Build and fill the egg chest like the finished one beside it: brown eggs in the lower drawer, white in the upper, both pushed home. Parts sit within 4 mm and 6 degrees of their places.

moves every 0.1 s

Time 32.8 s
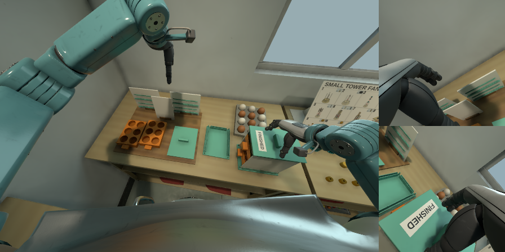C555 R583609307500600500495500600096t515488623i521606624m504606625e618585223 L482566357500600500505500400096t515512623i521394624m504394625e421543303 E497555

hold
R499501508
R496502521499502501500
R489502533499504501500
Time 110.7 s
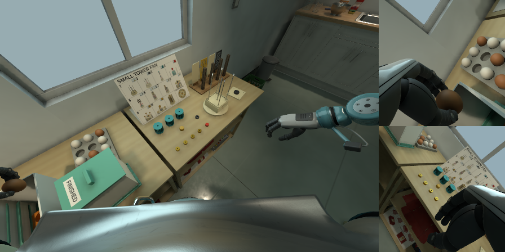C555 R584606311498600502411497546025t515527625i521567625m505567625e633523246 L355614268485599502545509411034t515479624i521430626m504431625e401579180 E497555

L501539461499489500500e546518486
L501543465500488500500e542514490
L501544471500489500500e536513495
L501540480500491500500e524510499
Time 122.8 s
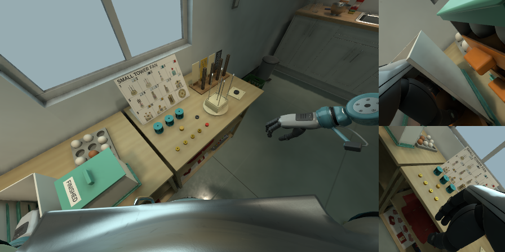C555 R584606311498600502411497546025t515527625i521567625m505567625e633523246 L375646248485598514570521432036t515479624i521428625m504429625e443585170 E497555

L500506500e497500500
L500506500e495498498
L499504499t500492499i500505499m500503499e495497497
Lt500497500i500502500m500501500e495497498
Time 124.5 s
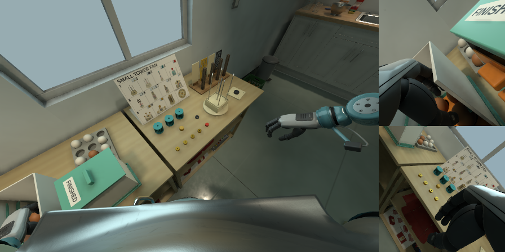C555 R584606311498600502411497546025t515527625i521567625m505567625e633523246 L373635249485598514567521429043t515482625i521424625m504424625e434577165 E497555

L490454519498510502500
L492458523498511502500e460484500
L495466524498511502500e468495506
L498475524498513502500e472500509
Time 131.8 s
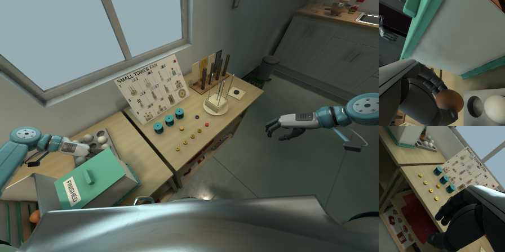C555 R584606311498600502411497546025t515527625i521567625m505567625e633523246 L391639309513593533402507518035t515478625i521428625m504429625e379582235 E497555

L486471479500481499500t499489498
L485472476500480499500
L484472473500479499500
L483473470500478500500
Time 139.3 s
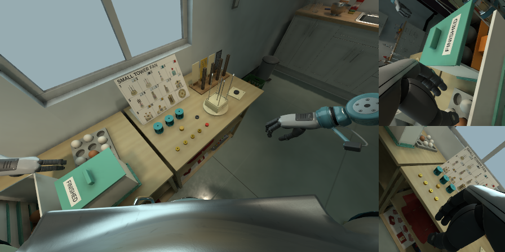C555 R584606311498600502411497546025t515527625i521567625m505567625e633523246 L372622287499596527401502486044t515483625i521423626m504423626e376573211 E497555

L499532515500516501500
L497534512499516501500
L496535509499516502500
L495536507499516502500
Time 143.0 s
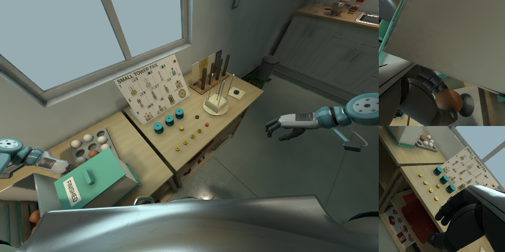C555 R584607311498600502411497546025t515527625i521567625m505567625e633523246 L369650294507597523405500532035t515478624i521428625m504429625e377580238 E497555

L501487499500498500500
L501472496500495500500t501489498
L500459490500492500500e484476468
L500452485500490500500e483470463
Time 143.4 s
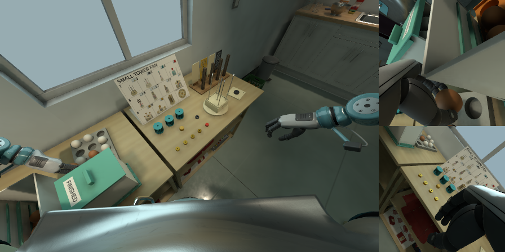C555 R584606311498600502411497546025t515527625i521567625m505567625e633523246 L369639292505597523403499525035t515478624i521428625m504429625e373574231 E497555

L501448481500489499500e488472461
L502450478500489499500e497483461
L502455471500490499500
L502461466500489499500
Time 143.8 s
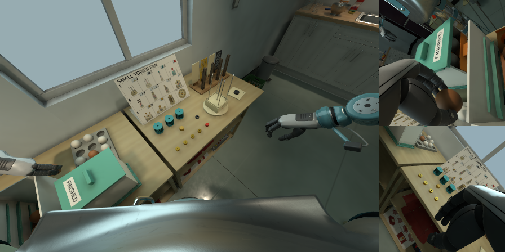C555 R584606311498600502411497546025t515527625i521567625m505567625e633523246 L370618283502597524401499510035t515478624i521428625m504429625e371567213 E497555

L504470462500489499500
L506479461499490499500
L507489459499491500500
L508496457500491500500
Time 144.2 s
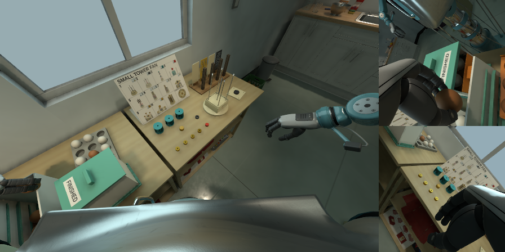C555 R584606311498600502411497546025t515527625i521567625m505567625e633523246 L372608266498597524400500495035t515478624i521428625m504429625e380571197 E497555

L510504454500490499500
L511510453500489499500
L512518454500488500500e542507463
L513524458499488500500
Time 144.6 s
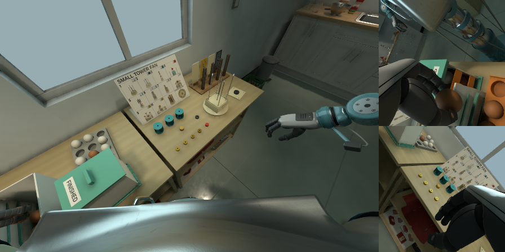C555 R584606311498600502411497546025t515527625i521567625m505567625e633523246 L376612247495597524402500479035t515478624i521428625m504429625e397576180 E497555

L513526469499489500500
L511528481500490499500
L510535490500489500500
L509541495500487500500
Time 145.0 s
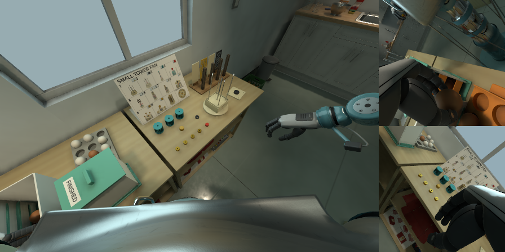C555 R584606311498600502411497546025t515527625i521567625m505567625e633523246 L381625237491597523407500463035t515478624i521428625m504429625e412580173 E497555

L508543499500486500500
L506542502500487500500
L503535502499492500500
L501526501
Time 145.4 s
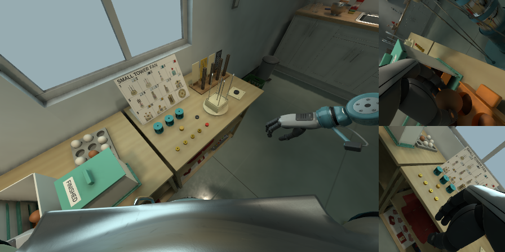C555 R584606311498600502411497546025t515527625i521567625m505567625e633523246 L383642237488597520415500448035t515478624i521428625m504429625e421586175 E497555

L500514500
hold
hold
hold
hold
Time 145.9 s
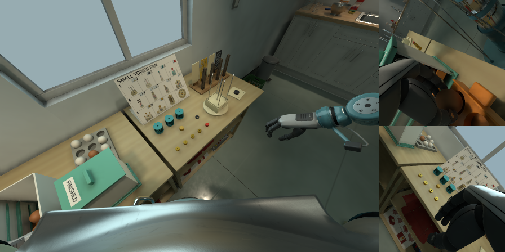C555 R584606311498600502411497546025t515527625i521567625m505567625e633523246 L383646237488597520415500448035t515478624i521428625m504429625e421588176 E497555

hold
hold
L499499500
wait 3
L500503500
L501506500t502489498
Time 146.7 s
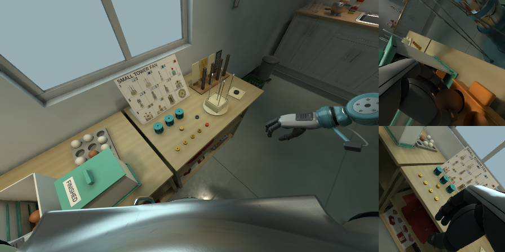C555 R584606311498600502411497546025t515527625i521567625m505567625e633523246 L383646237488597520415500448035t515478624i521428625m504429625e421588176 E497555

L501506501
L500504501t501491498i500506499
L500502500t500497500i500502500m500501500
Lt499501500i500499500m500499500
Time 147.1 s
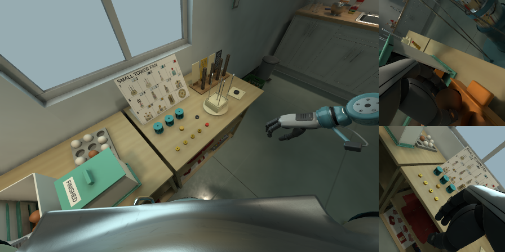C555 R584606311498600502411497546025t515527625i521567625m505567625e633523246 L383648237488597520415500448036t515479625i522428626m504429625e421588176 E497555

Lt499501500i500499500m500498500
L500500500t500502500i500498500m500498500
Lt500502500i500498500m500497500
Lt500503500i500497500m500497500
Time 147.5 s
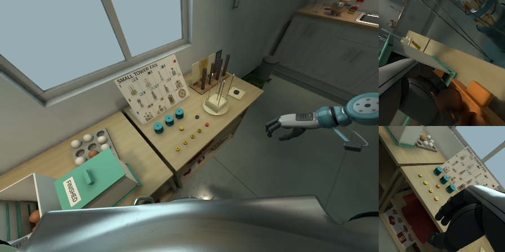C555 R584606311498600502411497546025t515527625i521567625m505567625e633523246 L383648237488597520415500448041t515481625i522425626m504426625e421588176 E497555

Li500498500m500497500
hold
hold
Li499500500
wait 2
L500487500
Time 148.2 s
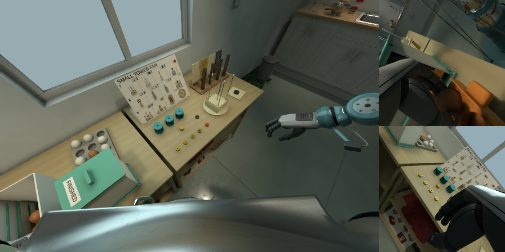C555 R584606311498600502411497546025t515527625i521567625m505567625e633523246 L383648237488597520415500448044t515483625i521424626m504424625e421588176 E497555

L500471500500501500500
L501458500501506500500
L502451501502511500500
L501452506502512499500
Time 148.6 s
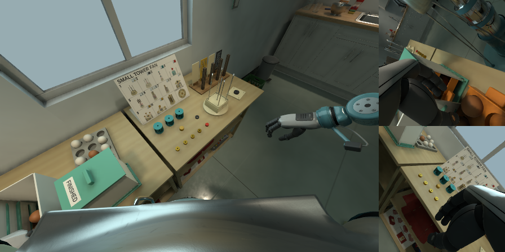C555 R584606311498600502411497546025t515527625i521567625m505567625e633523246 L384629238489597523410500457044t515483625i521424626m504424625e417583173 E497555

L500458511502512499500
L498466517502510500500
L495473523502508500500
L491478534501508500500
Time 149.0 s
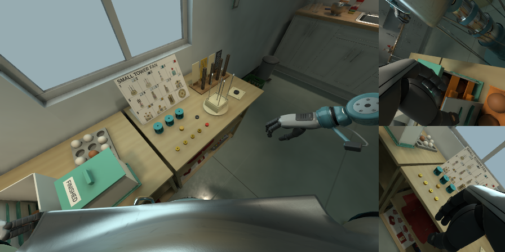C555 R584606311498600502411497546025t515527625i521567625m505567625e633523246 L383616244493596526405501468044t515483625i521424626m504424625e407579175 E497555

L487481544501508500500
L485485550502508500500
L485489553502508500500
L486496555502508501500
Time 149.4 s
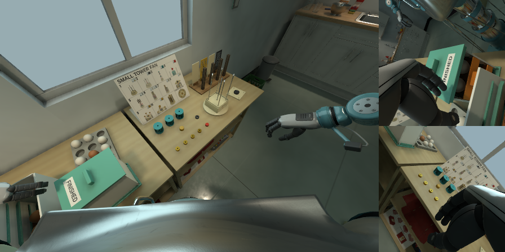C555 R584606311498600502411497546025t515527625i521567625m505567625e633523246 L377609268496596529402502482044t515483625i521424626m504424625e388577191 E497555

L487504555502508501500
L489515552502508500500
L492524550503508500500t500502500i500498500m500497500
L495532546503508501500t500504500i500496500m500496500
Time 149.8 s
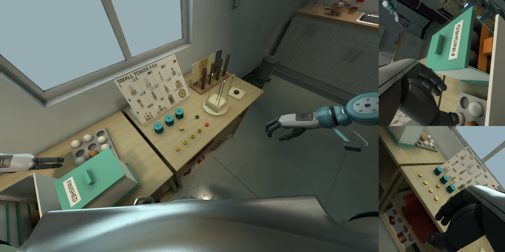C555 R584606311498600502411497546025t515527625i521567625m505567625e633523246 L373617290500595531400502494047t515484625i521423626m504422625e376574210 E497555

L497537543503508502500
L499541540503508501500
L499543539503507501500
L499546536503508501500
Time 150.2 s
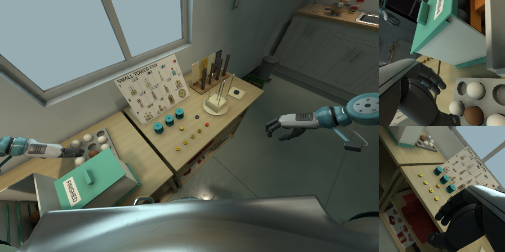C555 R584606311498600502411497546025t515527625i521567625m505567625e633523246 L372631305502594534400501504052t515487625i521420626m504420625e374576230 E497555

L501546532502508501500
L503540524501507501500
L503531514501506501500
L502517506
